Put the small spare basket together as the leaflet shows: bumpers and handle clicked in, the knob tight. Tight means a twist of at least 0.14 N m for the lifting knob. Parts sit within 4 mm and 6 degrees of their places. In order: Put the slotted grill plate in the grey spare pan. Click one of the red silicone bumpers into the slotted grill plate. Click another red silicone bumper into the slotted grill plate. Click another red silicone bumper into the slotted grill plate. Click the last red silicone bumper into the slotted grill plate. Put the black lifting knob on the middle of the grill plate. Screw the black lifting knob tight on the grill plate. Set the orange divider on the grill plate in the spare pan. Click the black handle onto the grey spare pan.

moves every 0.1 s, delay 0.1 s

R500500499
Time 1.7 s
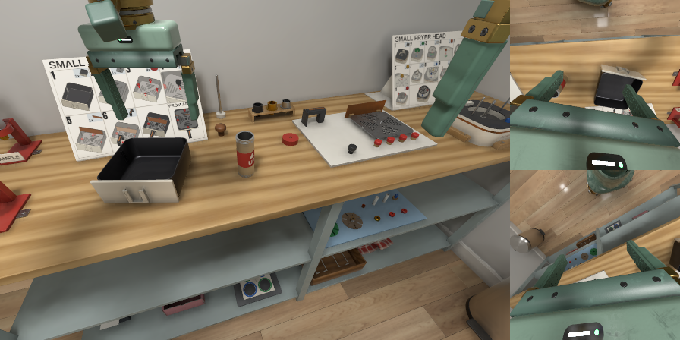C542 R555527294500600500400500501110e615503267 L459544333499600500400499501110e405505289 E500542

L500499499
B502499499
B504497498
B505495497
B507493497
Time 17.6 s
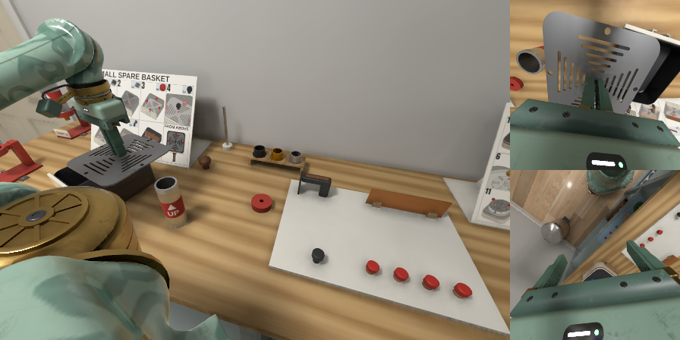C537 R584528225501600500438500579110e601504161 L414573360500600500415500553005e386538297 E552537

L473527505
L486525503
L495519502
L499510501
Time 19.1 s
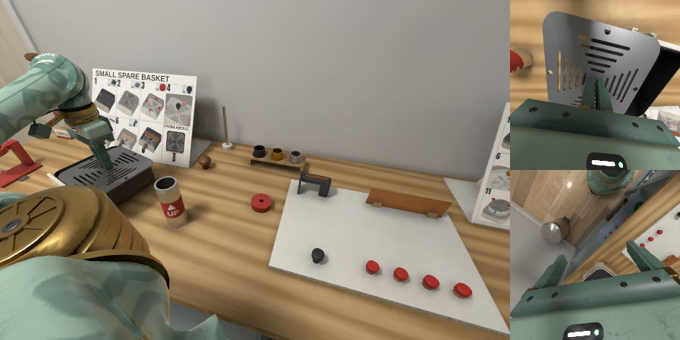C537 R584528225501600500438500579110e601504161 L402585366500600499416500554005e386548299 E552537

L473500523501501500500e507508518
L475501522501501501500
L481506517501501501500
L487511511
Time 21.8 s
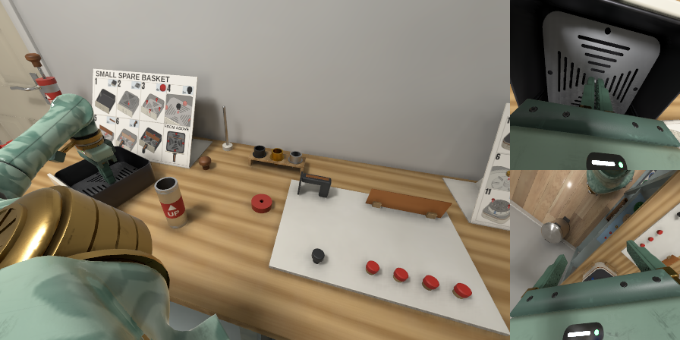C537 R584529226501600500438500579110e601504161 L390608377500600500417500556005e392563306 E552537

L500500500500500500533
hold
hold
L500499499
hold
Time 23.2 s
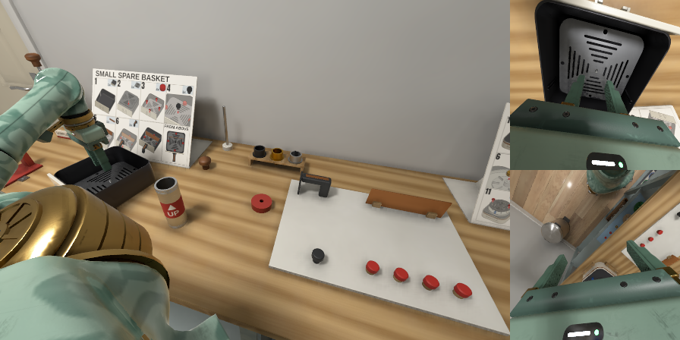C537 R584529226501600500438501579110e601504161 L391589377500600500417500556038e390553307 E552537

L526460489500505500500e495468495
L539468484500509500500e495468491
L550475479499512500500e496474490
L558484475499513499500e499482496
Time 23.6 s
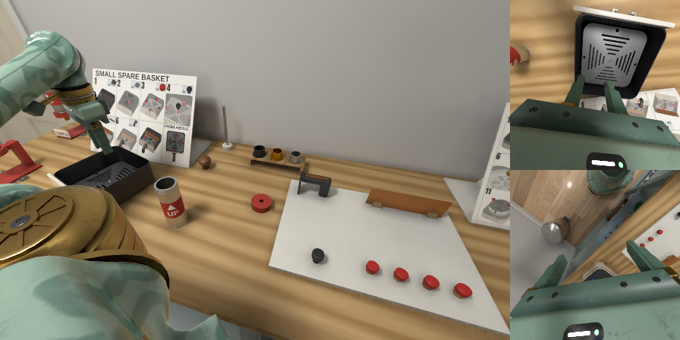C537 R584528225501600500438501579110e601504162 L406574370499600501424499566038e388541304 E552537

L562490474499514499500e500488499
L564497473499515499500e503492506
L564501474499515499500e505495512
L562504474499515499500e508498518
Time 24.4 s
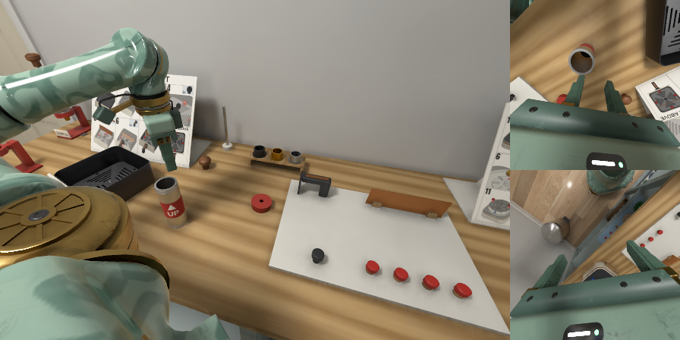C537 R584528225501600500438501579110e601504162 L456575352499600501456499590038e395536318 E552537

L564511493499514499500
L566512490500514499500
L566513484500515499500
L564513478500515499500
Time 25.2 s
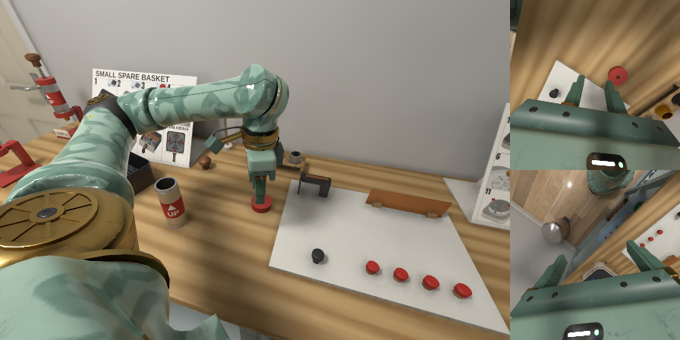C537 R584529226501600500438501579110e601504161 L507586335499600500496500600038e439546351 E552537

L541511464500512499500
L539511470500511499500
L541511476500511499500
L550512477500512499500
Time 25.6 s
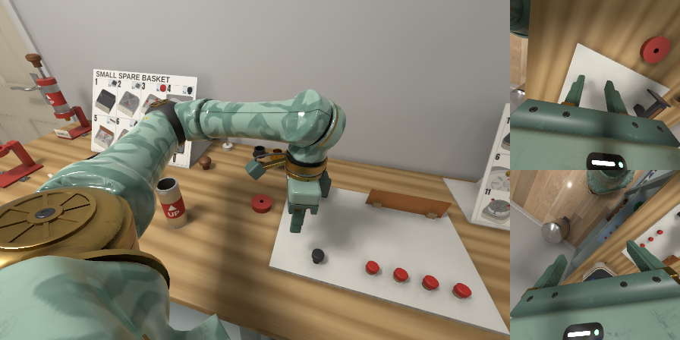C537 R584529226501600500438501579110e601504162 L525591322499600500513500599038e462550353 E552537

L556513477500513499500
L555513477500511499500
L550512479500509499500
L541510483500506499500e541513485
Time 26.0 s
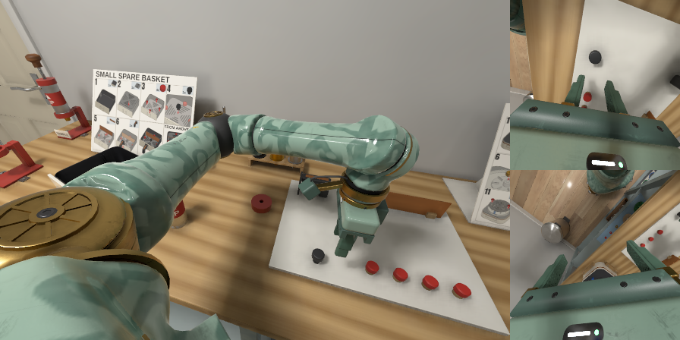C537 R584529226501600500438501579110e601504162 L547596312499600500529500596038e486555348 E552537

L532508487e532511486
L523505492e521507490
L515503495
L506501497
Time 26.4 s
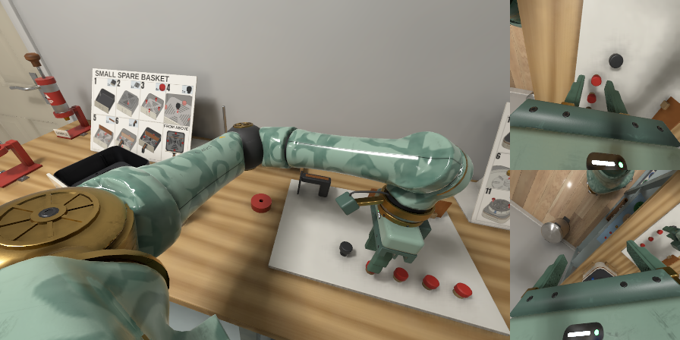C537 R584528225501600500438500579110e600504161 L557598308500600500531500595038e496557343 E552537

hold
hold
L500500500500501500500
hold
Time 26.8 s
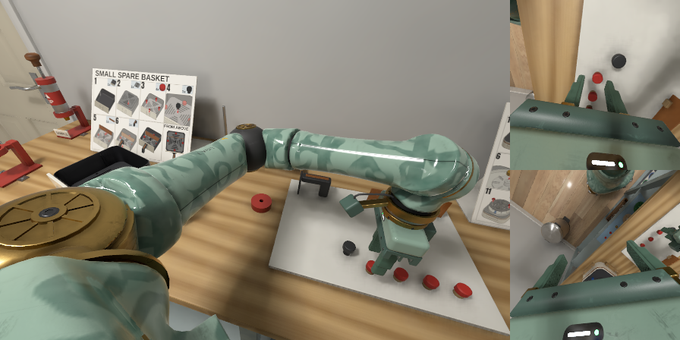C537 R584528225501600500438500579110e600504161 L558598308500600500532500595038e497557343 E552537

hold
hold
L502505502
L505512503
L505516502
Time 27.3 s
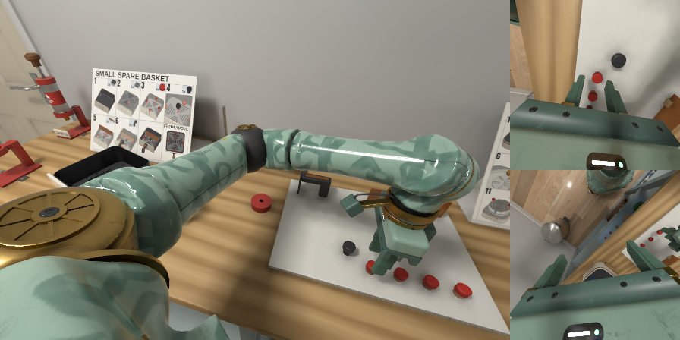C537 R584528225501600500438500579110e600504161 L559600308500600500532500595038e497559343 E552537

L503517502
L500514501
L499509500
hold
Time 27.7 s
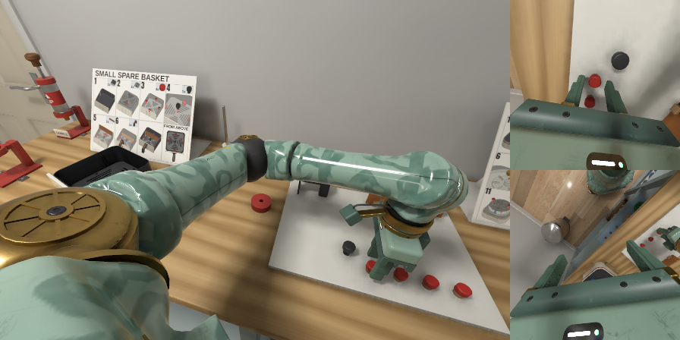C537 R584528225501600500438500579110e600504161 L560607309500600500532500595038e497563342 E552537

hold
hold
L500500500500500500462
hold
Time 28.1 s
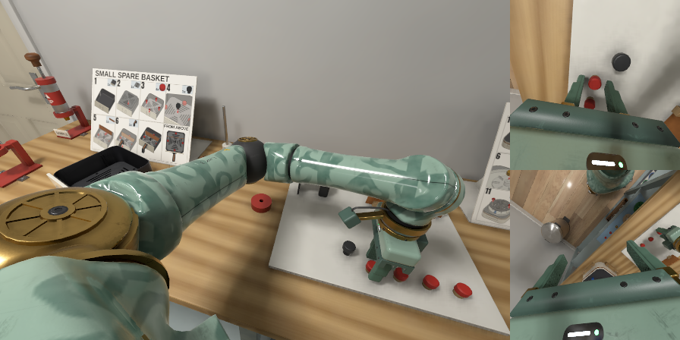C537 R584528225501600500438500579110e600504161 L560607309500600500532500595029e497563342 E552537

hold
hold
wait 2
L499493499
L499486500
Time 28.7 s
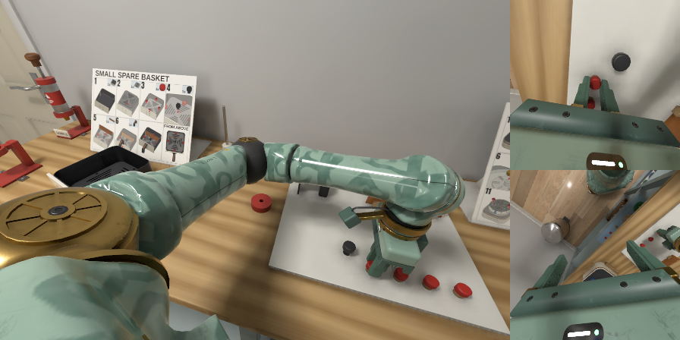C537 R584528225501600500438500579110e600504161 L560607309500600500532500595019e497563342 E552537

L495477501
L489471504e494480508
L477467508e482477513
L466466512500501500500e471476516
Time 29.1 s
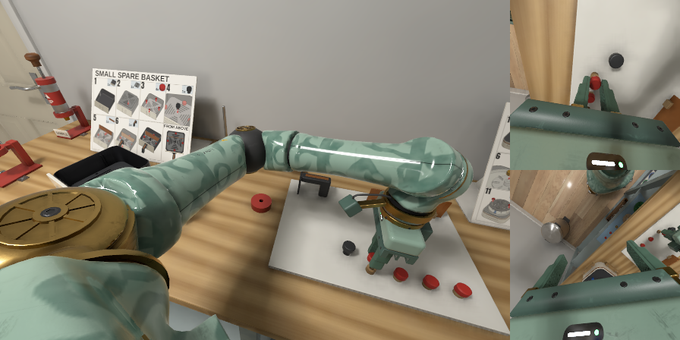C537 R584528225501600500438500579110e600504161 L556597310500600500532500595019e493555345 E552537

L457470516500502500500e461478517
L452476518500503501500e455482516
L449481519e448485514
L449485519500502501500e447488509
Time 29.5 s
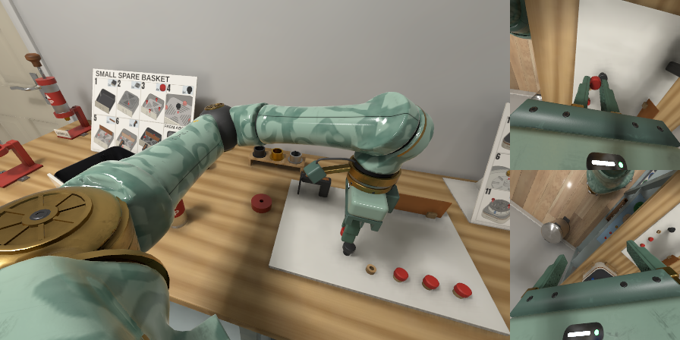C537 R584528225500600500438500579110e601504161 L539585317501600500535499594019e475547352 E552537

L449486520500503501500e445491505
L451488522500503501500
L455491528500502501500
L458492533500502501500
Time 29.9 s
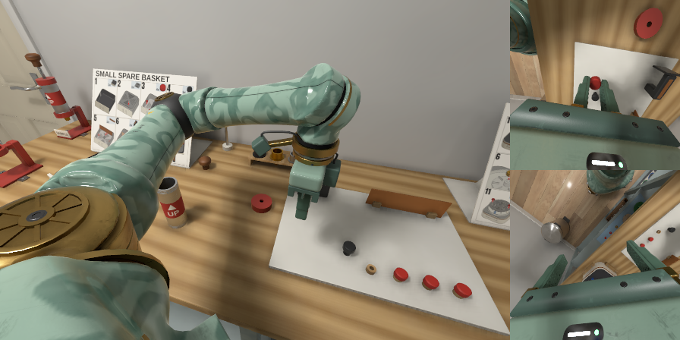C537 R584528226500600500438500579110e601504161 L518580326501600500538499593019e451544353 E552537

L457493535500503500500
L455493534500503500500
L451493531
L449493528500502501500
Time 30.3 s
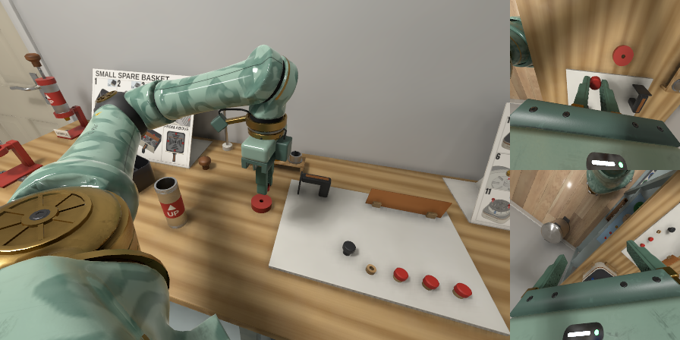C537 R584528226500600500438500579110e601504161 L500577340501600500541500591019e428542346 E552537

L448494523501503501500
L446494519501503500500
L445494514501502500500
L444493510500502500500
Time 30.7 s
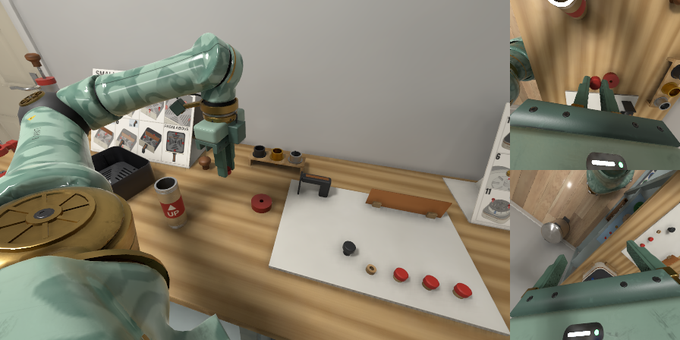C537 R584528226500600500438500579110e601504161 L478575349501600500545500589019e407538332 E552537

L444494505500503501500e465499460
L444495502500503501500e468499457
L447496503e473496458
L448496505500502500500e478494460
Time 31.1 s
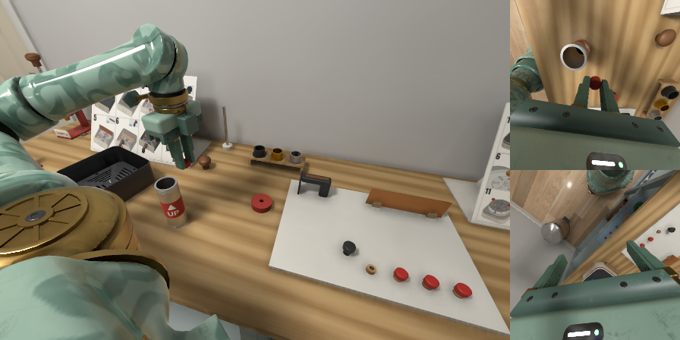C537 R584528225501600500438500579110e600504161 L454572351500600500548500588019e393537314 E552537

L449498511e484496467
L448500517501503501500e488502474
L448503520501503501500e492503481
L448506520501503501500
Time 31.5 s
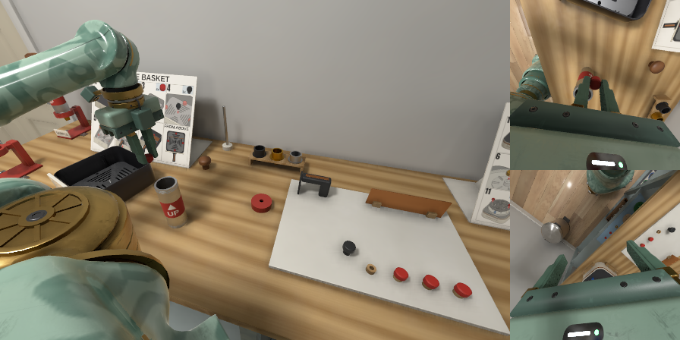C537 R584528225501600500438500579110e601504161 L433572356501600500551500586019e387537303 E552537

L448510519
L450516518501502501500
L458524516e500526500
L469530513500501501500e501529501
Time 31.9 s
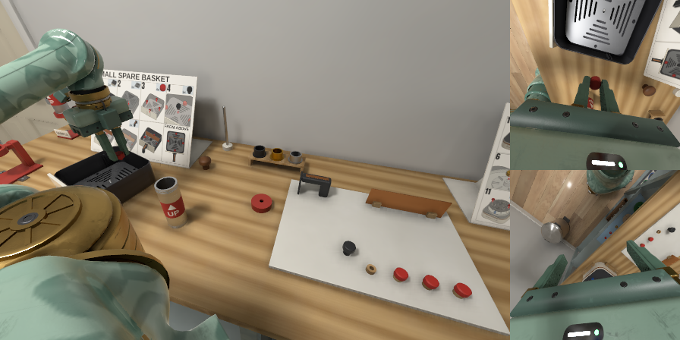C537 R584528226501600500438500579110e601504161 L412577364501600500554500584019e386544300 E552537

L481536509e502530500
L491539505e503531499
L498537502
L500532501
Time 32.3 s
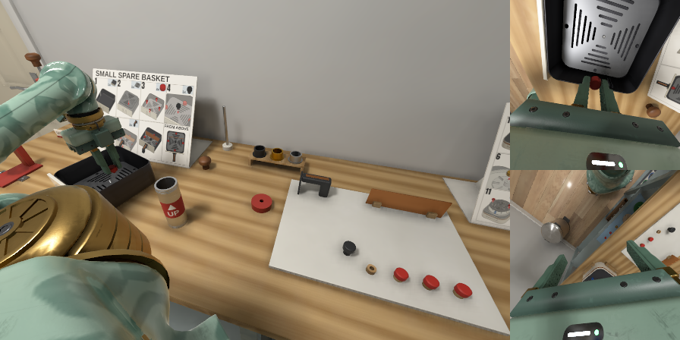C537 R584528225501600500438500579110e601504161 L404593367500600500554500584019e387556299 E552537

L500524500
L500515500501500500500
L500507500
hold
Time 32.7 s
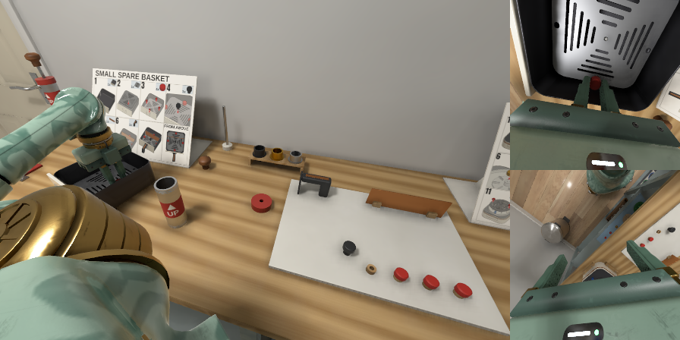C537 R584528225501600500438500579110e601504161 L405602367500600500554500584020e388561298 E552537

hold
hold
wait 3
L502502498
L504504497
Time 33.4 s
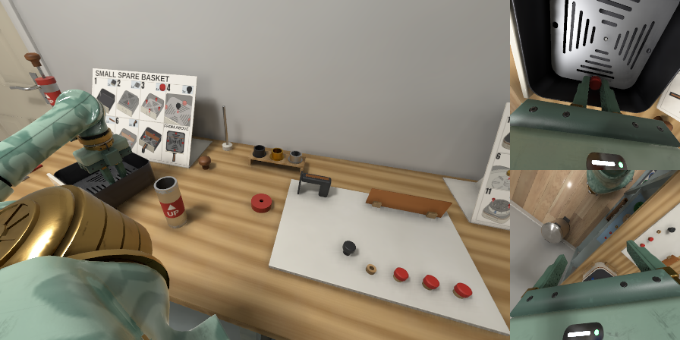C537 R584528225501600500438500579110e601504161 L405602367500600500554500584021e388561298 E552537

L504504497
L503504498e501506498
L502504499
L501505499
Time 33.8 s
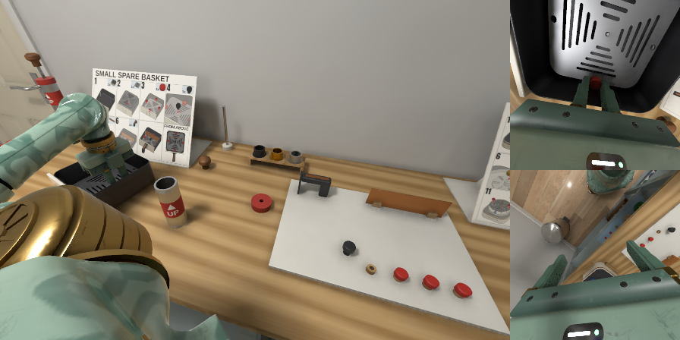C537 R584528225501600500438500579110e601504161 L406604366500600500554499584021e388563298 E552537

L500505499
L500505500
L500503500
hold
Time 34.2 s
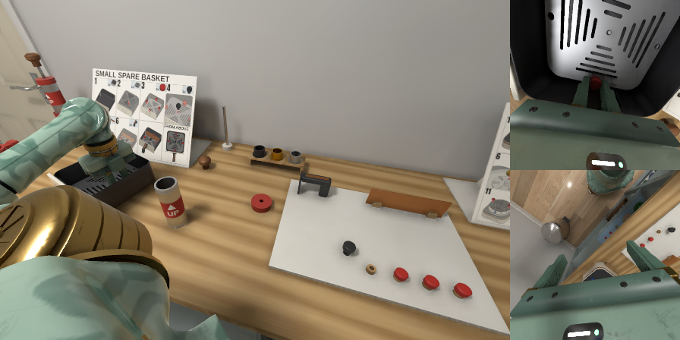C537 R584528226501600500438500579110e601504162 L407606366500600500554500584021e388564298 E552537

hold
L499505500
L499509500
L499511500
L499511500
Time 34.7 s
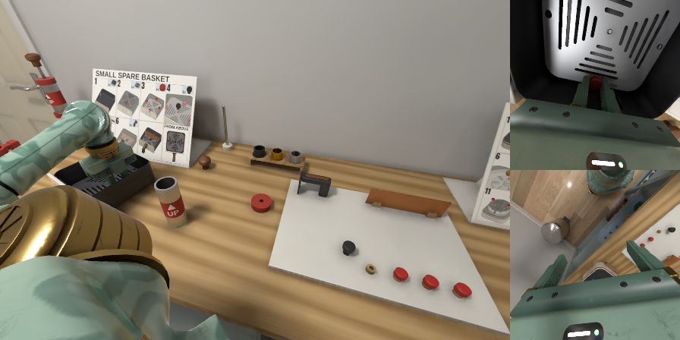C537 R584528226501600500438500579110e600504162 L406608366500600501554499584021e389565297 E552537

hold
hold
L499504501499500500500e501504499
L499500501
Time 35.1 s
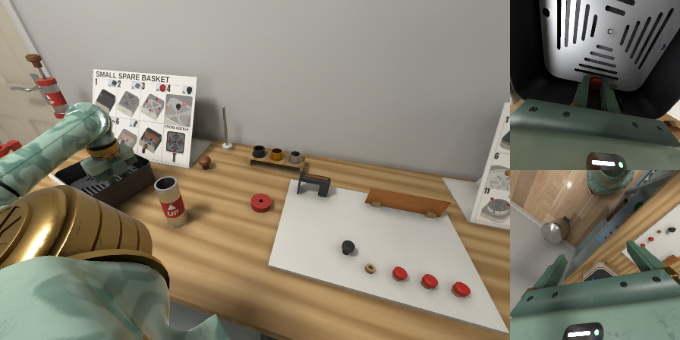C537 R584528226500600500438500579110e600504162 L406608367500600501554500584021e389565298 E552537

L499496501
L499493500
L499493500
hold
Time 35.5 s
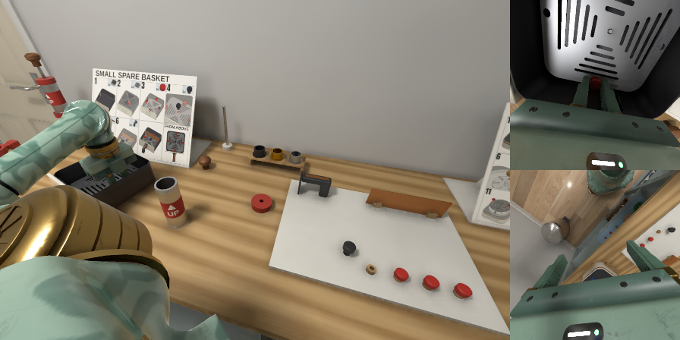C537 R584528226501600500438501579110e601504161 L406607366500600500554500584021e389564298 E552537

hold
hold
L499496500
L499493501
L499493501
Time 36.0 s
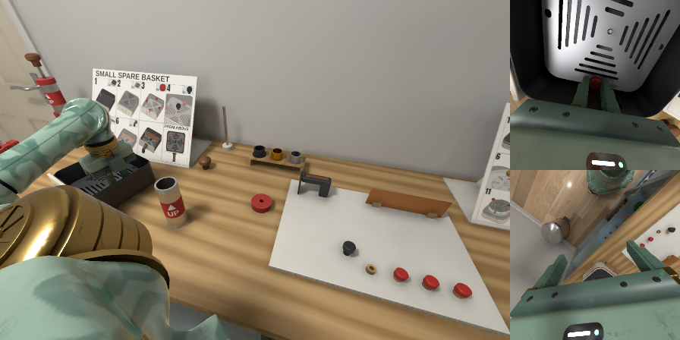C537 R584528226501600500438501579110e601504161 L406606366500600500554500584021e388563298 E552537

L498495500
L498497500
L499498500
hold
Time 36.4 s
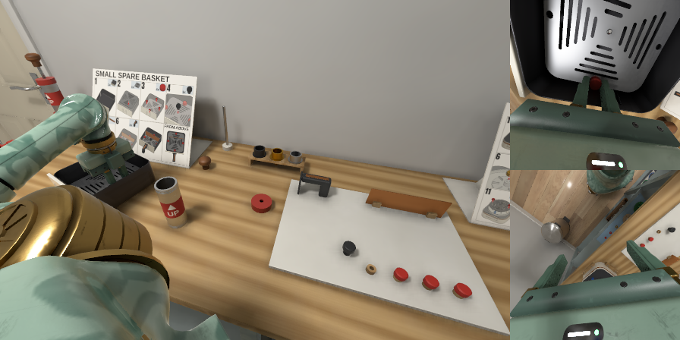C537 R584528226501600500438500579110e601504161 L406604366500600500554500584021e388562298 E552537

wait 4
L502502500
L503504500500499500500
L502505500
L501505500
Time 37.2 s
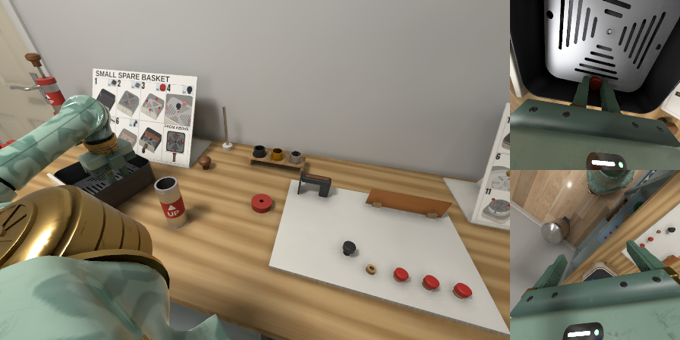C537 R584528226501600500438501579110e601504161 L407605366500600500554500584021e388562298 E552537

L500506499e502508499
L500505499
L500503500
hold
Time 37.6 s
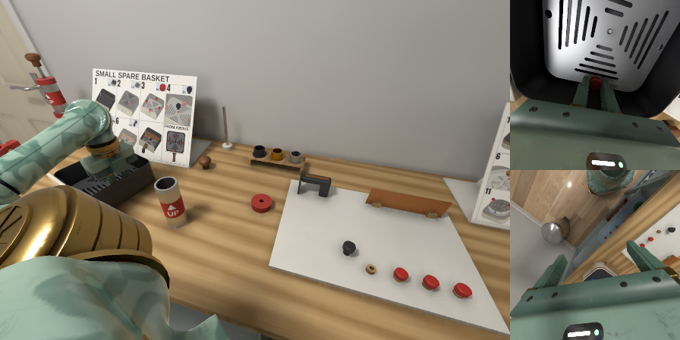C537 R584528225501600500438500579110e601504161 L407607366500600500554500584021e389565298 E552537

hold
hold
L500500499500500500517
hold
hold
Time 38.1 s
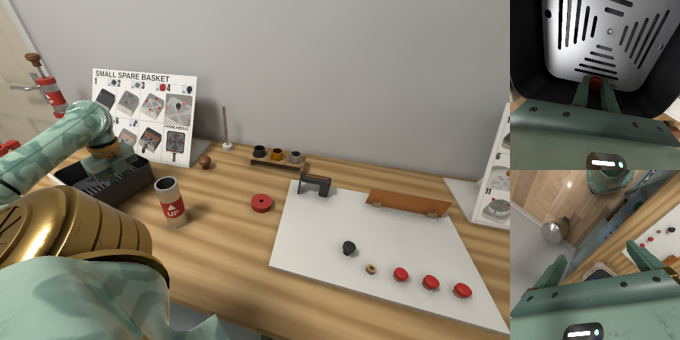C537 R584528226501600500438500579110e601504161 L407608366500600500554500584037e389565298 E552537

L500500500
hold
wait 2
L499493500
L498486501
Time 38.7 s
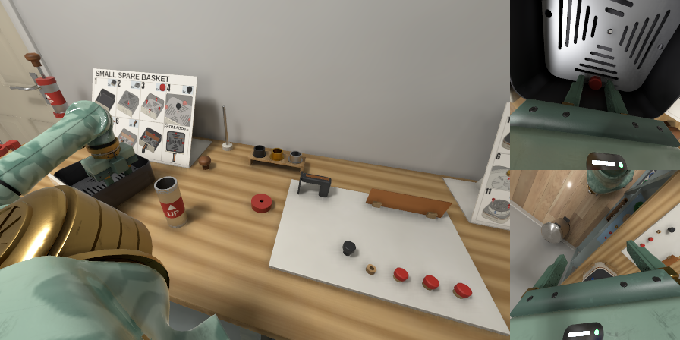C537 R584528226501600500438500579110e601504161 L407608366500600500554500584038e389564298 E552537

L496477502
L495470503e497482505
Re500500501 L496463503e497478506
L499458501e497472505
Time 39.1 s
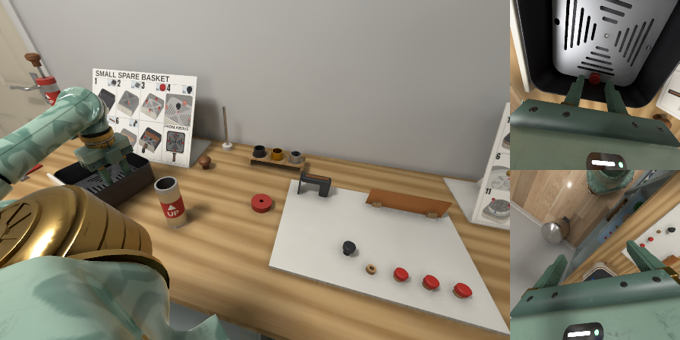C537 R584528226501600500438501579110e601504162 L405597367500600500554500584038e387556300 E552537

L507456497e497469503
L517454494500499500500e498466502
L528460489e500467503
L538466486499498499500e501468502
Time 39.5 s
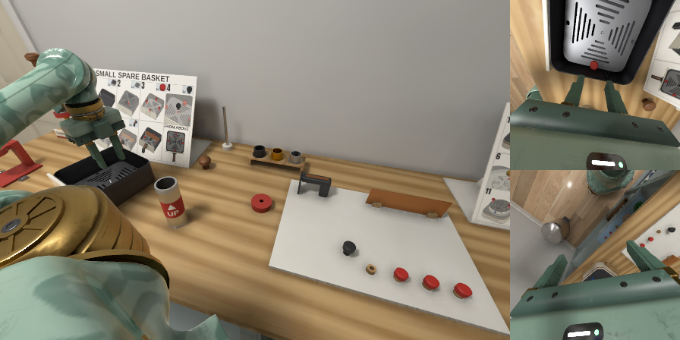C537 R584528225501600500438501579110e601504162 L410578366500600501553500585038e387542301 E552537

L545475483499498499500e502474503
L550483481499498500500e504479507
L552490480500497500500e506483510
L553494480e507486513
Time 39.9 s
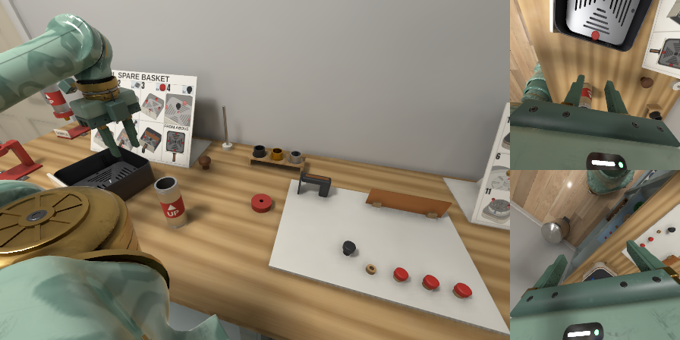C537 R584528226501600500438501579110e601504162 L429569359499600501551500586038e388533304 E552537

L551498480499498499500e509489518
L548501483499498499500e512492523
L548503490499498499500e516496530
L550505496499498499500e522500537
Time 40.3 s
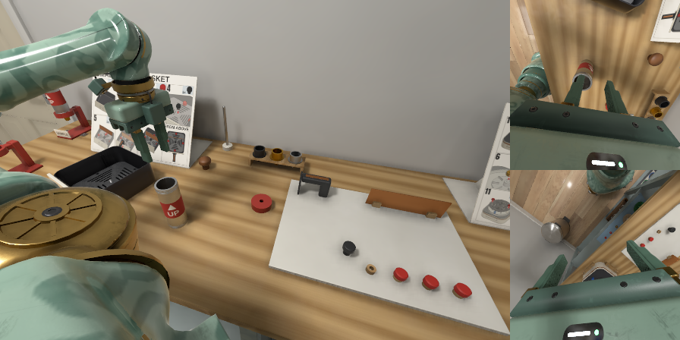C537 R584528226501600500438501579110e601504162 L450568352499600501548500588038e394529313 E552537

L552506498499498499500e527504541
L555507496500497499500e532510544
L556508492500497500500
L556509488500498500500
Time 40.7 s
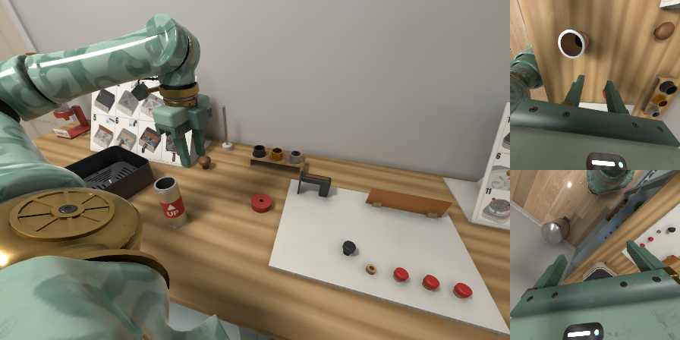C537 R584528225501600500438501579110e601504161 L472570350499600500545500590038e407533332 E552537

L553510484500498499500
L551510480500498499500
L550510476500497500500e557528530
L549510472500497500500e555512522
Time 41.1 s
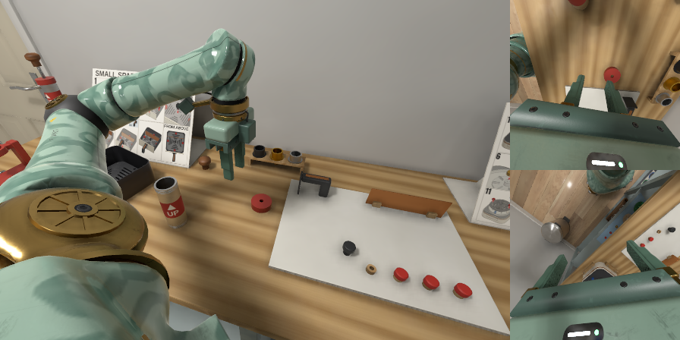C537 R584528225501600500438501579110e601504161 L494575343500600500542500591038e430547347 E552537

L547511469e550502517
L543513466500498500500e548499513
L541514467500497500500
L543514469500497499500
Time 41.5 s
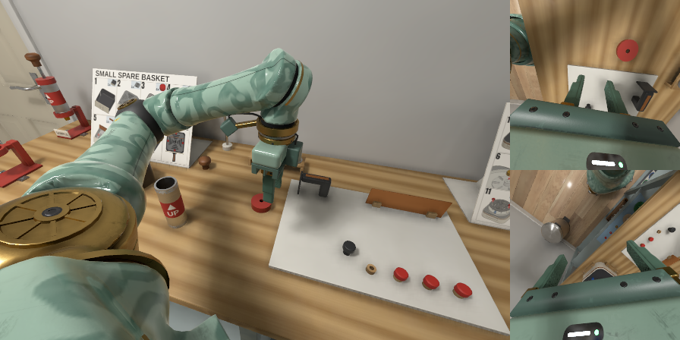C537 R584528225501600500438501579110e601504162 L513580330499600501539500592038e452547353 E552537

L545515474
L548516478499498499500
L550516480499497500500
L551516481500497500500e554515487
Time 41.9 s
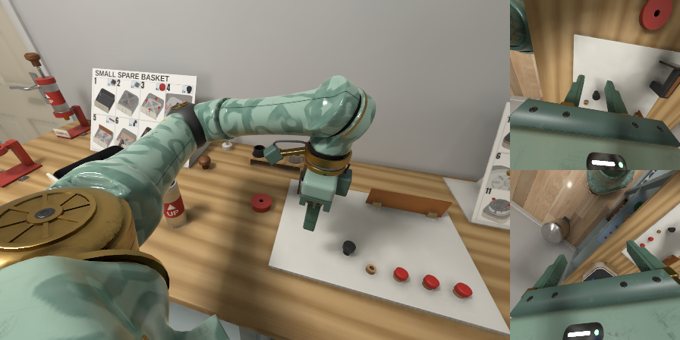C537 R584528225501600500438501579110e601504162 L533586319499600500536500593038e476551352 E552537

L550516482500497499500
L550517481
L548516482500498499500
L546515483500498499500
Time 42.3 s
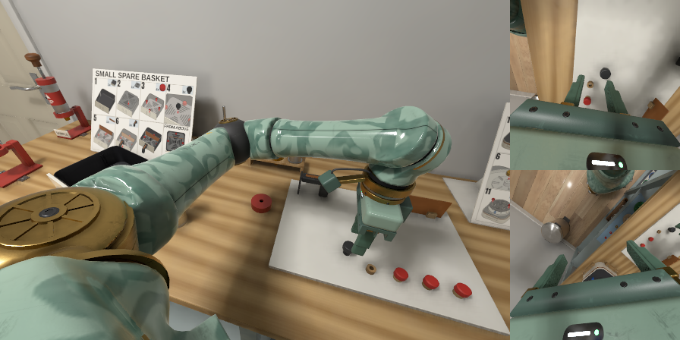C537 R584528226501600500438501579110e601504162 L554593311499600500533500594038e496557344 E552537

L539513486e533514477
L531510489
L522507494
L514505497
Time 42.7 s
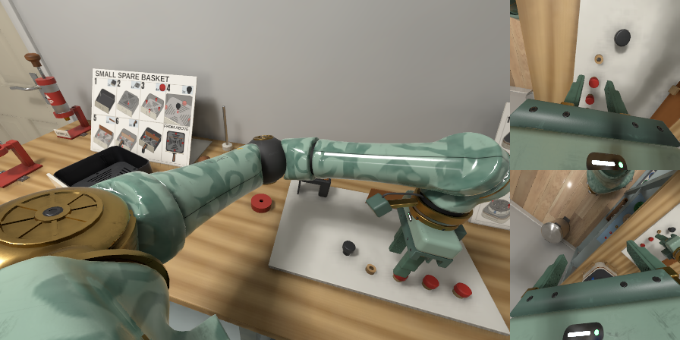C537 R584528225501600500438501579110e600504162 L569598305499600500532500595038e508561335 E552537

L506503499500499499500
hold
hold
hold
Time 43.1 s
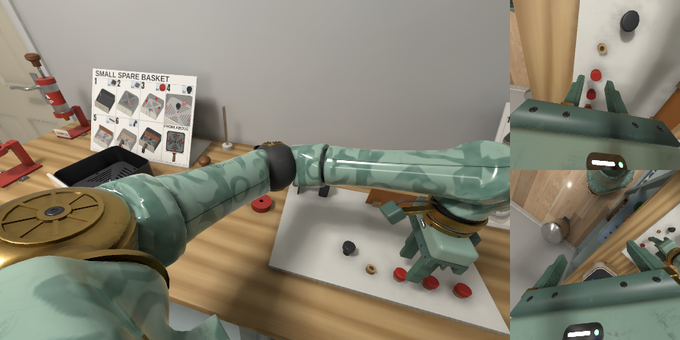C537 R584528225501600500438500579110e601504162 L572599305500600500531500595038e509561334 E552537

hold
L500506501
L500512501
L499516501
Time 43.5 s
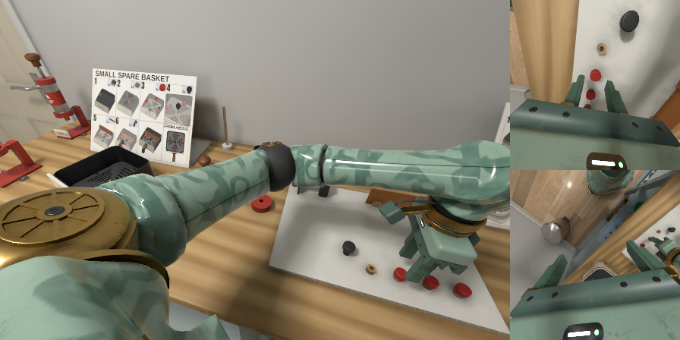C537 R584528226501600500438500579110e601504162 L572601305500600500531500595038e509563334 E552537

L499515500
L499512500
L500507500
L500503500
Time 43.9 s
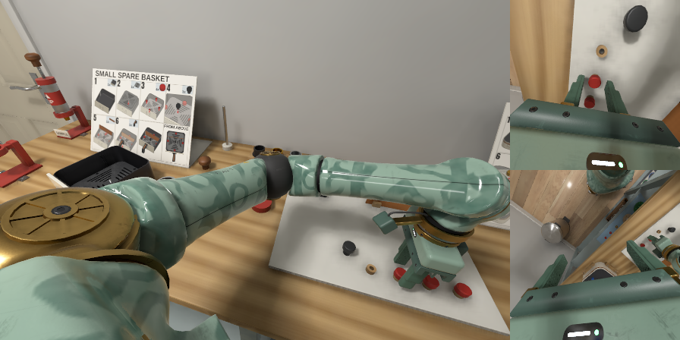C537 R584528225501600500438500579110e601504162 L572606305500600500531500595038e508567333 E552537

hold
hold
L499500500500500500462
hold
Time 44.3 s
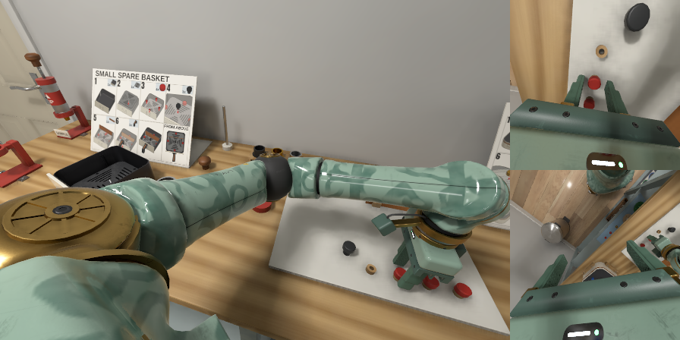C537 R584528225501600500438500579110e601504162 L572607305500600500531500595033e508567333 E552537

hold
hold
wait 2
L500493500
L499486500
